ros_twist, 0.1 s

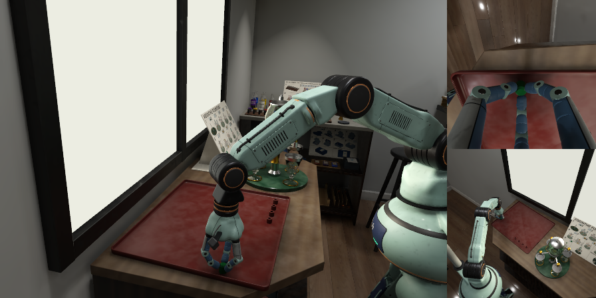R 520 373 31, 0 0 -100, 85 -52 0, 16, tips 0 -17 145, 13 8 144, -13 8 144. Base. Camera 352 1049 562, 25 -92 -31, -96 -27 4

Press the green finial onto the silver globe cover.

twist: {linear: {x: 0.000, y: 0.000, z: 0.000}, angular: {x: 0.00, y: 0.00, z: 0.00}}
gripper: {position: 0.016}
thumb: {thumb_x: 0.000, thumb_y: -0.020, thumb_z: 0.010}
index: {index_x: 0.031, index_y: 0.021, index_z: 0.011}
middle: {middle_x: -0.021, middle_y: 0.020, middle_z: 0.010}
cmd_vel: {linear: {x: 0.000, y: 0.000}, angular: {z: 0.00}}
